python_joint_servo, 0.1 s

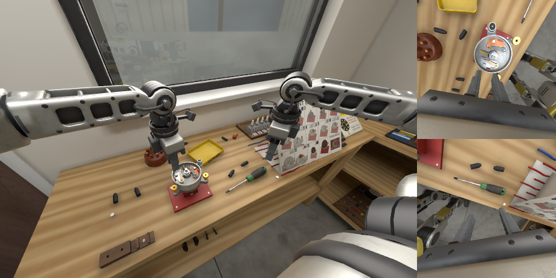R joints 124 88 -120 121 -87 93 1, 329 -380 188, 0 0 -100, 53 -85 0, 55. L joints 100 0 -99 78 -79 83 -6, 430 -74 181, 1 0 -100, -99 -13 -1, 24. Torso joints 479. Base. Head -27 38. Camera 117 -39 505, 71 -35 -61, -45 -89 0
right.servo_j([2.163, 1.539, -2.086, 2.118, -1.515, 1.629, 0.021])
right.gripper.move(0.055)
left.servo_j([1.740, -0.004, -1.732, 1.361, -1.376, 1.446, -0.102])
left.gripper.move(0.024)
torso.move(0.479)
base.move(0.000, 0.000, 0.000)
head.move(-0.465, 0.662)

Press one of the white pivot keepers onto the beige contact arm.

right.servo_j([2.164, 1.539, -2.086, 2.118, -1.515, 1.630, 0.022])
left.servo_j([1.717, 0.139, -1.775, 1.486, -1.411, 1.401, -0.099])
